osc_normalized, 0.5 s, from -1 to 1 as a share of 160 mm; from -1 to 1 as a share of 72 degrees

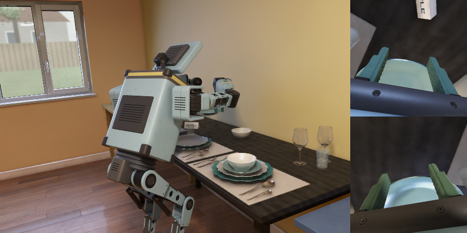R 628 -84 169, 1 6 -100, -99 11 -1, 65. L 648 105 169, 0 -5 -100, 99 -11 0, 64. Base. Camera -1095 -1106 566, 75 63 -21, 63 -77 -7

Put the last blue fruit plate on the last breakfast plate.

[0.000, 0.003, -0.001, 0.000, 0.000, 0.000, -0.17, 0.000, 0.000, 0.000, 0.000, 0.000, 0.000, -0.16, -0.174, -0.083, 0.014]
